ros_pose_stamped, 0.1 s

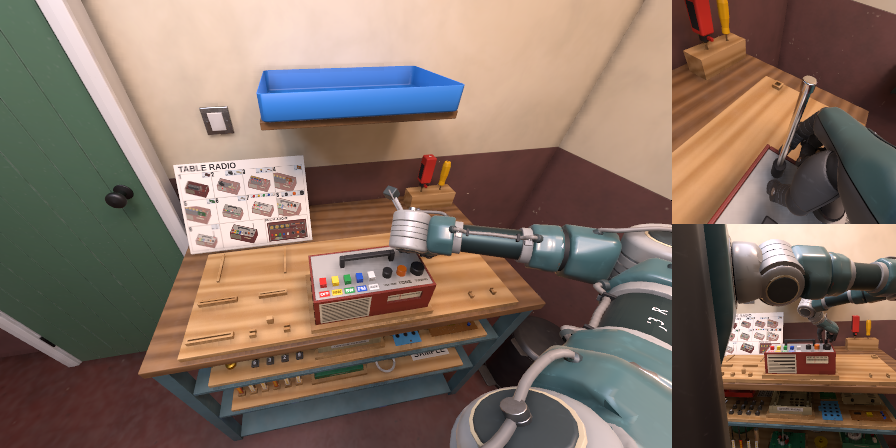R 436 -461 155, 43 -6 -90, -16 -99 0, 18, tips 14 24 124, 16 69 125, 7 43 71, -10 40 62, -22 40 55. Base. Head -31 40. Camera 125 -49 635, 66 -39 -64, -51 -86 0
pose: {position: {x: 0.4358, y: -0.4613, z: 0.1550}, orientation: {x: 0.972, y: -0.076, z: 0.222, w: 0.015}}
gripper: {position: 0.0177}
thumb: {thumb_x: 0.0136, thumb_y: 0.0237, thumb_z: 0.1238}
index: {index_x: 0.0156, index_y: 0.0693, index_z: 0.1253}
middle: {middle_x: 0.0067, middle_y: 0.0433, middle_z: 0.0708}
ring: {ring_x: -0.0095, ring_y: 0.0398, ring_z: 0.0619}
little: {little_x: -0.0216, little_y: 0.0396, little_z: 0.0552}
base: {forward: 0.0000, left: 0.0000, turn_left: 0.000}
head: {pan: -0.532, tilt: 0.694}

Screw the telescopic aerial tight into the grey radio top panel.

pose: {position: {x: 0.4356, y: -0.4610, z: 0.1553}, orientation: {x: 0.972, y: -0.076, z: 0.222, w: 0.015}}
gripper: {position: 0.0179}
thumb: {thumb_x: 0.0143, thumb_y: 0.0240, thumb_z: 0.1239}
index: {index_x: 0.0155, index_y: 0.0695, index_z: 0.1252}
middle: {middle_x: 0.0067, middle_y: 0.0434, middle_z: 0.0730}
ring: {ring_x: -0.0095, ring_y: 0.0398, ring_z: 0.0639}
little: {little_x: -0.0208, little_y: 0.0391, little_z: 0.0587}
base: {forward: 0.0001, left: 0.0001, turn_left: 0.000}
